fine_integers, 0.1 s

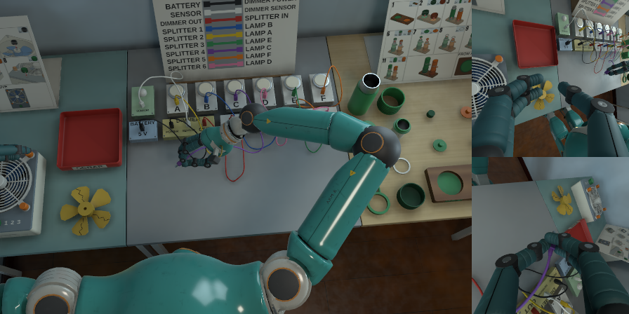R 426 -28 162, -15 76 -64, 38 64 67, 0, tips 0 -8 144, 12 0 143, -12 12 147. L 435 361 278, 32 -47 -82, -16 -88 45, 21, tips 0 20 146, 12 -18 147, -12 -19 147. Base. Camera -19 -120 1270, 37 -3 -93, -8 -100 0
42552,-2821,16184,-4210,-25636,-11443,0,0,-811,14431,1152,-5,14319,-1151,1240,14722,43514,36067,27832,26071,-1063,4911,2140,0,1991,14556,1151,-1820,14664,-1152,-1898,14654,0,0,0

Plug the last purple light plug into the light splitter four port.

43509,-6642,17960,-1287,-27458,-11870,0,0,892,13577,1152,-754,13920,-1151,-860,13772,43518,36062,27834,26085,-1062,4909,2148,0,2053,14544,1151,-1806,14651,-1151,-1933,14617,0,-9,0
